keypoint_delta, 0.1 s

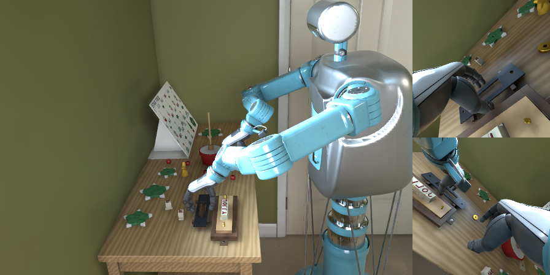R 60 617 1216, 0 100 0, -100 0 8, 38, tips 15 11 124, 15 83 125, 6 44 74. L -64 705 1069, 1 100 0, 100 -1 -8, 47, tips 15 -15 124, 24 -77 125, 6 -77 125. Base. Camera 729, -3 38 92, 100 7 0

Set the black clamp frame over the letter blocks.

R500500500504500499495500500t500500500i500501500m500500499 L500504500492501501508500500t500496500i500505500m500505500 B500500500
